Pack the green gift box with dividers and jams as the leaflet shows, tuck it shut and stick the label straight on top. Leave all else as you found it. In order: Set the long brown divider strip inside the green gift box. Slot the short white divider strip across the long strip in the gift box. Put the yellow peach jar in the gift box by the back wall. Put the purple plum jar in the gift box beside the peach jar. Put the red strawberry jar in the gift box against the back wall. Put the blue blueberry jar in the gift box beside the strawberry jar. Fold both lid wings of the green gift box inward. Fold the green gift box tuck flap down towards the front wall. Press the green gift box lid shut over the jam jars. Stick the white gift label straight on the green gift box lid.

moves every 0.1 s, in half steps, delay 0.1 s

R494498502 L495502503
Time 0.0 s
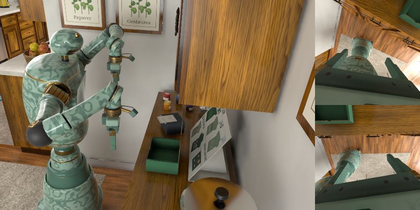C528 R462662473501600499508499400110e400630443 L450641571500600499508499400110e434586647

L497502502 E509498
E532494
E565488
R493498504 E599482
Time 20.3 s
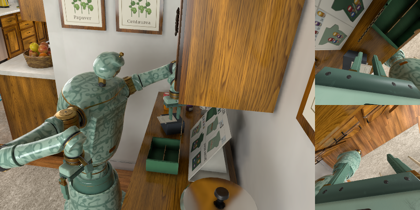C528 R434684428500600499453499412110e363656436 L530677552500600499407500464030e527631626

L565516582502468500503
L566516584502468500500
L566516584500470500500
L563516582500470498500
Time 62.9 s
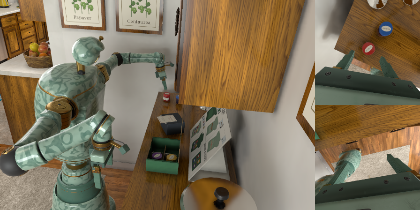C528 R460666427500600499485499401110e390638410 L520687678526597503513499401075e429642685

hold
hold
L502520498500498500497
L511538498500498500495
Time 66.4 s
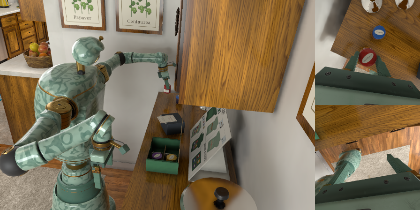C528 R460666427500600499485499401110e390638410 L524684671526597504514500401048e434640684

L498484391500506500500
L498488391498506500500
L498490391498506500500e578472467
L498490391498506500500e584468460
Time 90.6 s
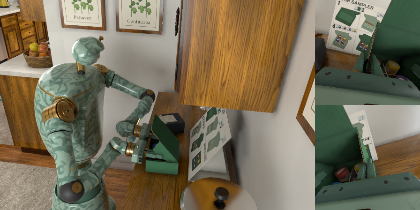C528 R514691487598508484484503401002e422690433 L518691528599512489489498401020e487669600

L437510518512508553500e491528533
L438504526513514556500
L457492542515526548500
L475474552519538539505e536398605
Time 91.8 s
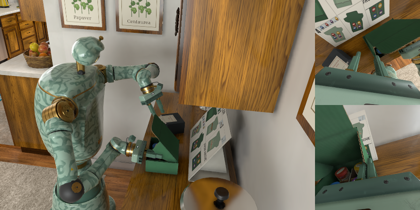C528 R514691487598508484484502401002e422690433 L509663537540589480425519437040e491634619

L513454458534546513500e500480408
L517476438532550504508e498502389
L518498420529554496500e494528380
L518510410524554491506
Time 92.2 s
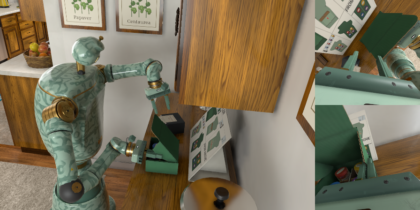C528 R514691487598508484484502401002e422690433 L513654526526596492407523473054e490624603

L514522411522552490500
L503530425518546493500
L484538458510528500500
L469546490504510509500
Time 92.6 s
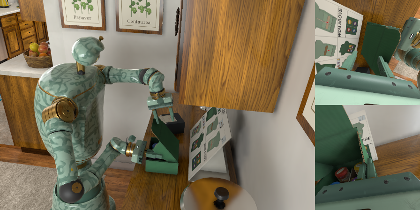C528 R514691487598508484484502401002e422690433 L515659509527596496404527512060e486629580

L466550505501502515500
L470554506501500516500
L483556505502500513500
L491554502501500506482e497558485
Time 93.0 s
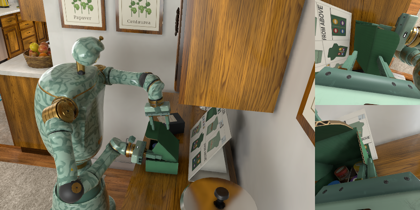C528 R514692487598508484484502401003e422691433 L510669509516599498402516514059e486634579

L500548500
R498496502500500500517 L506540501499498496500
R497496504 L506528501
hold
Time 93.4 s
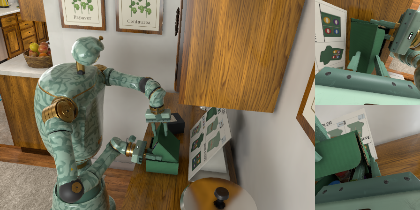C528 R514691487598509484484502401020e422690433 L511677508514599498402515514042e486641579

hold
R496504499500500502500
R479506502501498516500
R462508505503496533500
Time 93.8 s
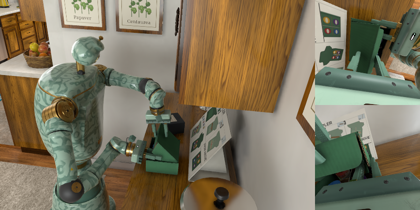C528 R513692487598511484484502401020e422690433 L511677508515599498402515514042e486642579

R454508505503496544500e516484493
R451508502503494546500e518478489
R453504490501486543500
R458500475500476539500
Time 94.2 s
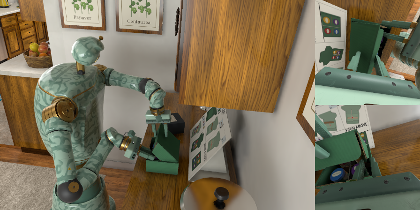C528 R504693487591541489488501401020e422688431 L511677508515599498402515514042e486642579

R467494463500472531500
R470484469502470521500
R475482491504478511500
R482486509
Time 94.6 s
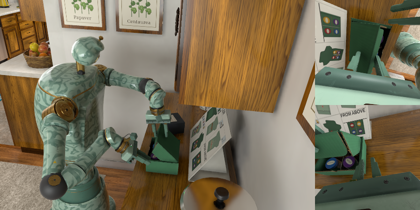C528 R499692478581559502504499400020e413670417 L511677508515599498402515514041e486642579

hold
R486494518500494498500
hold
R489494514 L497504504499498496500
R500488492501494494500 L491512504498496487500
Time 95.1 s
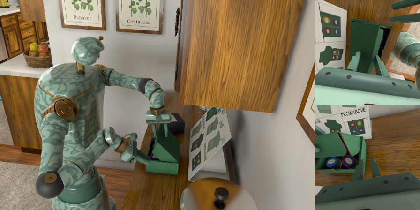C528 R499692477580559504505500400020e411666416 L511677508515599498402515514041e486642579

R516482462502492492500 L487522505497494475500
R532482433503494496500 L483528505496494469500
R547482410502500502503 L479530502497498467500
R546484426504510519500 L481532502497500467500
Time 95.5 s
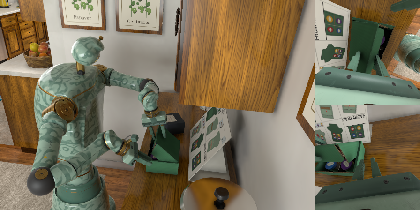C528 R503689470582557508510500400020e405659413 L509681509529596497405529510042e487645581

R538490455505518538503 L481532502496500469500e497550505
R529494479505520548500 L483530503495500474500
R522496492506520550500 L485526503497500483500
R519494496504520550500 L483524503501500504500
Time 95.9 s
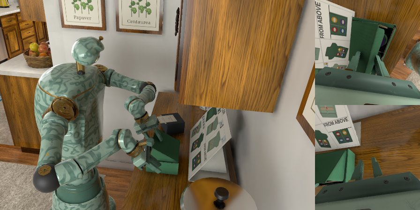C528 R511686459567574503499506400025e414657414 L506687509550586495414550509042e488650583

R516494499504520550504 L479522502504500529503
R516494499504522550500 L475518503504500542500
R516492499504522550500 L471522504505500546516
R514490501505522548500 L469526504504500542500
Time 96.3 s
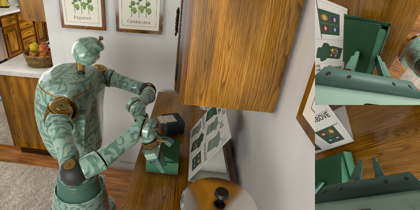C528 R516684458536593500481507402029e434654421 L503690509538592496408539510049e487651583

R514490501503520544500 L475532503504500531507
R508492502503512527500 L477542503503500523500
R500496500500504510500 L483550503
R498502498 L483558503503500513500e489558496
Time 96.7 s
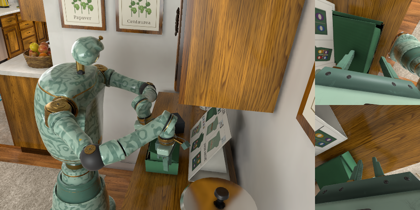C528 R519682458507600500466502406029e447645429 L500691510523597497403523510075e487651583

R500504500500500498500 L500502500500500502500e497514495
L500500500501500506508e497508495
hold
hold
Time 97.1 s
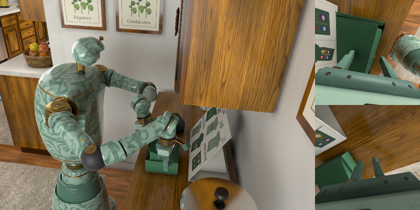C528 R519683458506600500466502406029e447646429 L501691509525597496404525510075e487651583

hold
L491498502502500502500
L487500502501500504500
L483502503501500504500
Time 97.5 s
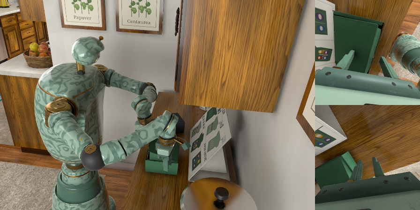C528 R519682458507600500466502406029e447645429 L500691510523597497403523510075e487651583

L481502502501502504500
L485504501501502506500
L490508500501500506500
L492510500501500506500
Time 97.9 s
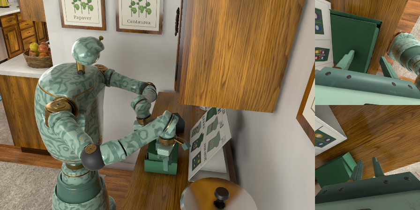C528 R519682458507600500466502406029e447645429 L498691510520598498403520511075e487651583

L492510500
L492510500499500504500
L494512501
L494512501
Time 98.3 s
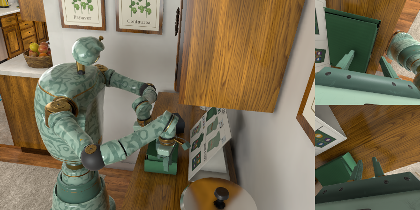C528 R519682458507600500466502406029e447645429 L497694510517599498402517511075e487652583

L494512501
L496510501
L496510501
L496512501
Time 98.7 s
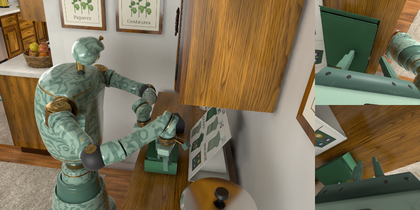C528 R519682458507600500466502406029e447645429 L497696510516599498402517511075e487654583

L496512501
L496512501
L496512501
L496512501
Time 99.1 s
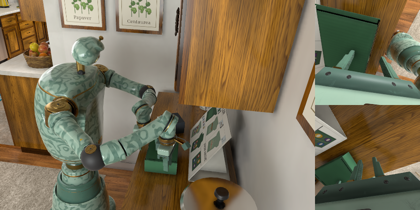C528 R519682458507600500466502406029e447645429 L497698510516599498402517511075e487656583

L496510501
R496502501 L495500503500500500500
L496500501502500502500
hold
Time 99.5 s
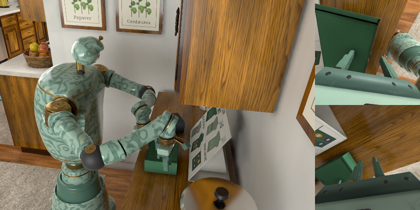C528 R518683458507600500466502406029e447645429 L497699510518598498402518511075e487656583

R496498501
hold
hold
L497472504
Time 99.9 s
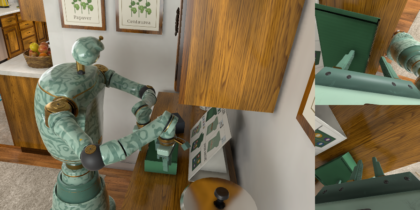C528 R518683458507600500466502406029e447645429 L497699510517599498402517511075e487656583

L502446511499498496492
L519438537498496481500
L535448566499494465491
L546466585499492455500e517494575
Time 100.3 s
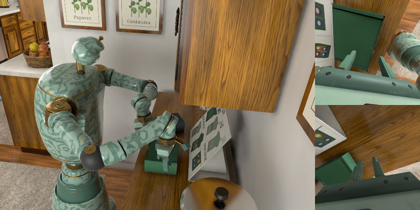C528 R518683458507600500466502406029e447645429 L500689515526597498404526509058e489649586

L551478592500492451491e512514580
L550484594500492449500e508522583
L548482594498490449492e502524582
L546480595498490449500e497528585
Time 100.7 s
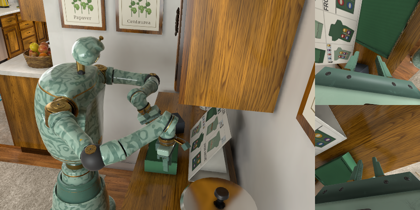C528 R518683458507600500466502406029e447645429 L512685535558581499419558503041e492645604

L542482594500490449494e491536582
L536484583501492455500e487542573
L527488569499492463500
L512494541500494478500
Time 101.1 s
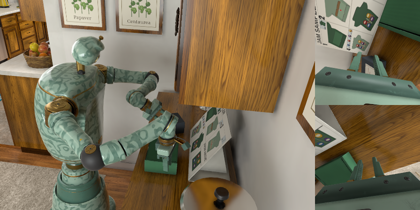C528 R518683458507600500466502406029e447645429 L522681553582557503443582498035e491648621

L499498514
hold
hold
hold
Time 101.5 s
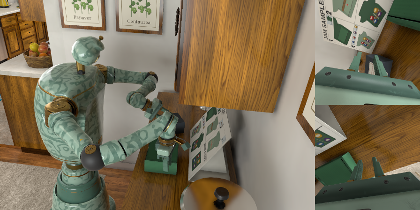C528 R518683458507600500466502406029e447645429 L524680557586551504449586497035e489651626

hold
B498498504
B492491517
B484483533
L486496499 B477475547
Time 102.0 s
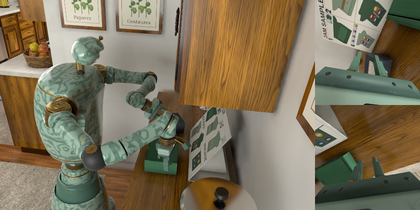C528 R519683460507600500468502405029e448645429 L523681559586551506449586496035e486651626

B474471554
B474470556
B476473551
B480478541
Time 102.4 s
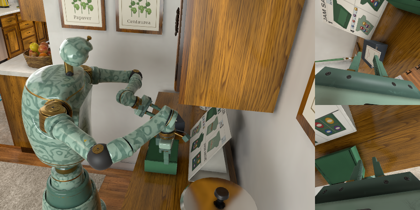C528 R519682470507600501483502402029e454645429 L507680568584551519450586488035e462651630

B488487524
hold
hold
hold
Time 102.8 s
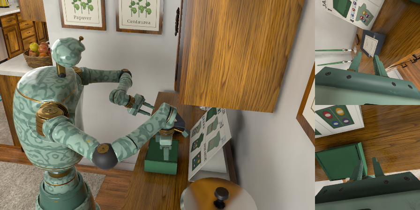C528 R519683475507600502491502400029e457645430 L499680572582551526451586485035e449651631

hold
hold
hold
hold
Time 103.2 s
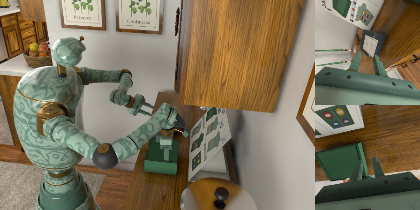C528 R519683475507600502491502400029e457645429 L499680572582551526451586485035e449651630

R494500499 L498520499504498487496
L506540501510498471491
R496500500 L513556502514500462500
L518560504513500460490
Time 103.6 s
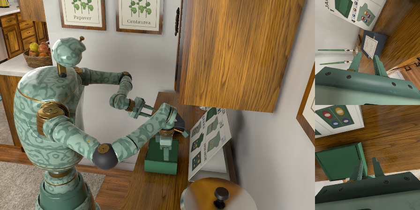C528 R519683475507600502491502400029e457645429 L501684573587542528460591487035e448656630

L527548509511500468500
L535530510508502479500
L537516511
L532508511499500497475e516460490
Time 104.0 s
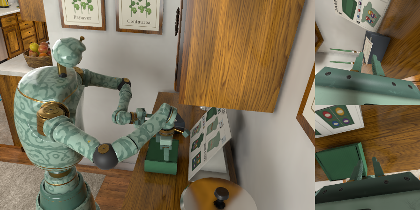C528 R519683476507600502491502400029e457645429 L508694575593518531482598495025e448663627

L518502509
hold
hold
hold
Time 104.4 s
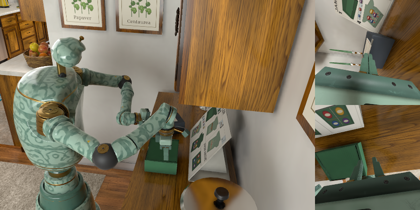C528 R519683475507600502491502400029e457645429 L513694576594517530484599494000e449659627

hold
L495482497
L489460495
L469446487502502501500
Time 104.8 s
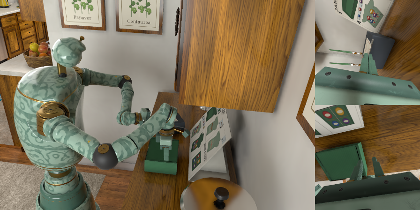C528 R519683476507600502491502400029e457645429 L514693576594517530484599494000e449659627

L451448472e509486491
L458466440500508500500
L474486407500514500500
L485498393500518500500e530490425
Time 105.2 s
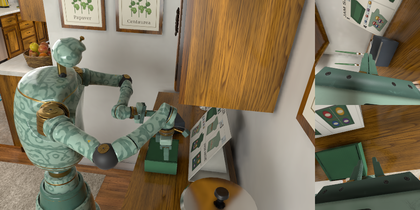C528 R519683476507600502491502400029e457645429 L507683570595518527483598495000e450659626

L491502391500520500500e531476424
L492500394500520500500e526468424
L490502393500520500500e522468424
L491502391500520500500e517466424
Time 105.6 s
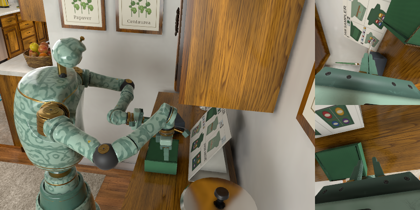C528 R519683476507600502491502400029e457645429 L506683547597518514482598498000e455659610

L493502392500520500500e514464427
L492502394500522500500e510464429
L491500395500522500500e506464429
L492500407502518501500e501468438
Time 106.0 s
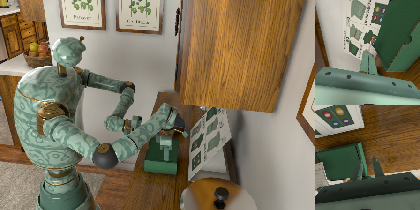C528 R519683475507600502491502400029e457645429 L506683524598518500482598500000e457655594

L493500423502516501500e499472448
L492502456500510500500e500480473
L495502487
hold
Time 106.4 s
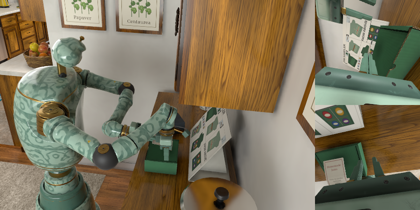C528 R519683475507600502491502400029e457645429 L505683508598518490482598503000e457652582

hold
hold
hold
L493502501
hold
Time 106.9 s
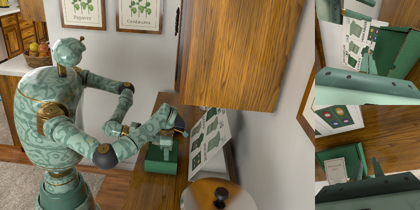C528 R519683475507600502491502400029e457645429 L505683508598518489482598503000e457652583

hold
hold
R500502531 L502522501
R504506564497500501500 L506538501
